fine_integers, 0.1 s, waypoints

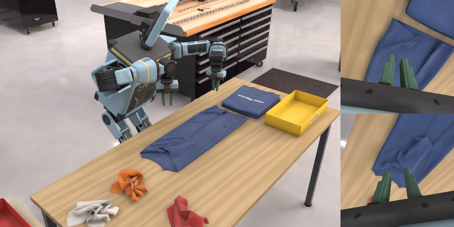R 394 -195 259, -1 -1 -100, 76 65 -1, 26. L 435 243 172, 1 1 -100, 100 10 1, 12. Base. Camera 1363 -1463 1138, -52 69 -51, 81 59 -2
39423,-19468,25924,-13173,-28476,153,2584,43526,24264,17241,-21123,-23253,-124,1216,0,0,0

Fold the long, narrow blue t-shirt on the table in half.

39484,-19506,25832,-13171,-28467,137,2584,43533,24149,17235,-21327,-23167,-144,1216,9,-6155,867
